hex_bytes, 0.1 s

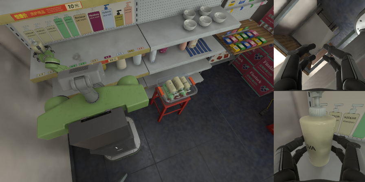R -705 710 712, -67 27 69, 71 -2 70, 65, tips 18 -42 146, 18 39 146, -18 39 146, -18 -42 146. L -405 1396 101, 20 19 -96, 65 71 27, 20, tips 18 18 146, 18 -18 147, -18 -18 147, -18 18 147. Base. Camera 1863, 0 88 47, 100 0 0

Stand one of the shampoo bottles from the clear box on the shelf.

7FD8228389038277B09A9800800800800800800800800800800800800800800800800800800D8E800800800800800800800800800800800800800800800
